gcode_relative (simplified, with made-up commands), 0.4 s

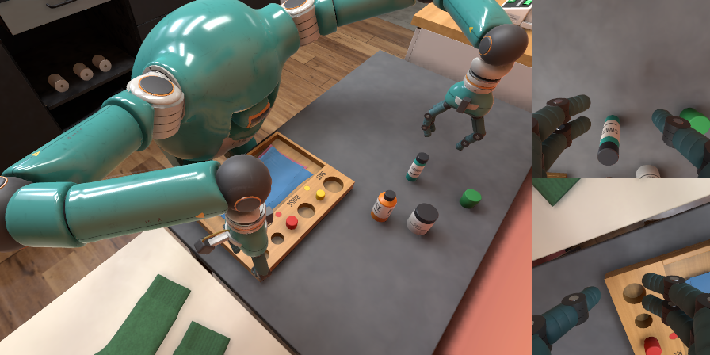R 421 -295 95, -2 1 -100, -96 29 3, 38, tips 0 -28 145, 12 27 146, -12 27 146. L 560 243 110, 0 1 -100, 100 -1 0, 58, tips 0 38 146, 12 -37 147, -12 -37 147. Base. Camera 613 -461 654, -41 46 -79, 74 67 1

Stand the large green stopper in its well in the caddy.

T1 G91 G1 X0.6 Y-89.5 Z21.7 A-0.4 B-0.9 C-10.3 S38.4
T2 G91 G1 X81.7 Y-33.2 Z-22.2 A-0.3 B0.2 C-0.5 S58.4
